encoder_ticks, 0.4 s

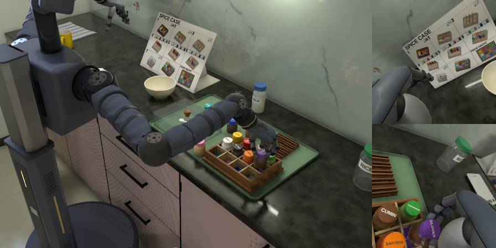R joints 106 110 -102 102 57 -70 51, 356 -680 116, 0 0 -100, 58 -82 0, 28, tips 15 24 125, 24 67 125, 6 68 125, -10 42 56, -22 41 51. L joints 108 44 -69 116 80 -102 68, 479 149 334, 0 0 -100, -100 0 0, 96, tips 15 12 123, 21 -106 124, 4 -106 125, -13 -107 122, -28 -104 102. Torso joints 627. Base. Camera -621 -1148 960, 63 52 -57, 64 -77 0
3259,3301,891,3208,2700,1251,2627,28,15,24,125,24,67,125,6,68,125,-10,42,56,-22,41,51,3274,2545,1257,3362,2962,887,2826,96,15,12,123,21,-106,124,4,-106,125,-13,-107,122,-28,-104,102,627,0,0,2048

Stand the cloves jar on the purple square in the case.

3291,3297,848,3201,2687,1252,2629,13,17,43,120,23,57,124,6,59,123,-10,42,56,-21,41,51,3272,2545,1257,3364,2960,888,2827,96,15,12,123,21,-106,124,4,-106,125,-13,-107,122,-28,-104,102,629,0,0,2048
